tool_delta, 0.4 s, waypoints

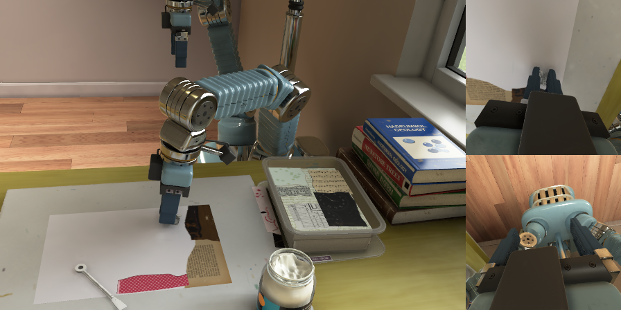R -114 414 1212, 0 100 0, -22 0 98, 94. L -77 533 680, -14 99 -1, -11 0 99, 16. Camera 1295, 4 51 86, 100 -8 0

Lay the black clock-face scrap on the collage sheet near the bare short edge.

R500500500500500500500 L500499477500500500510
